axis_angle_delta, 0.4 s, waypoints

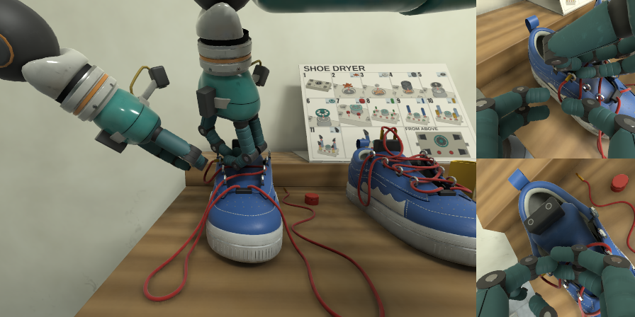R 525 12 99, 53 -2 -85, -52 -79 -32, 0, tips 0 -7 130, 12 3 130, -12 4 131. L 514 67 93, 51 -62 -60, -78 -62 -2, 12, tips 0 15 129, 12 -14 131, -12 -14 131. Base. Head 0 10. Camera 187 0 159, 98 0 -17, 0 -100 0

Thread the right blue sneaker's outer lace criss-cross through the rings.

right position: 0.0 -0.2 0.0; rotation: -0.36 0.87 -0.33 0.1; thumb: 0.0 0.3 -0.2; index: 0.0 -0.1 0.0; middle: 0.0 -0.3 -0.2
left position: 0.0 0.0 0.0; gripper: 1.2; thumb: 0.0 0.0 0.0; index: 0.0 0.0 0.0; middle: 0.0 0.0 0.0
head: 0.1 0.0
